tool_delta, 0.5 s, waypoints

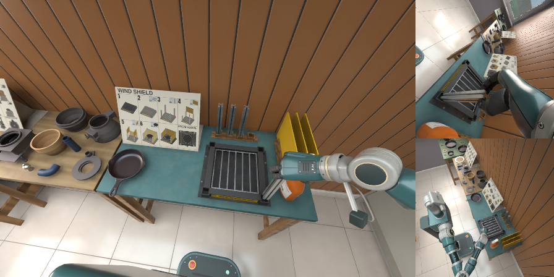R 233 488 231, 5 93 37, -99 0 14, 18, tips 15 31 124, 23 64 125, 7 64 125, -10 43 56, -22 42 51. Base. Camera 1560, 0 79 61, 100 0 0

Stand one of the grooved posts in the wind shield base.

R503496507497501497485t502525491i498487496m499487495r500500500l500500500
